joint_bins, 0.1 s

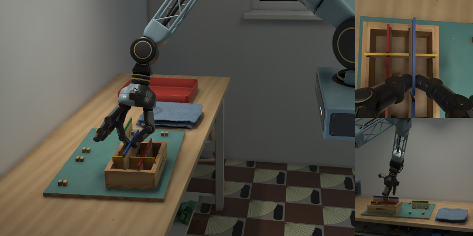R joints 41 55 42 107 -21 28 3, 717 -2 121, 10 39 -92, 99 0 11, 0, tips 0 -13 175, 30 99 175, 0 8 177, -30 103 174. Torso joints 564. Camera 289 1389 755, 18 -91 -36, -98 -19 -3

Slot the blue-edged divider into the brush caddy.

128 129 128 128 128 128 128 0 128 128 128 128 128 128 128 128 128 128 128 128 128
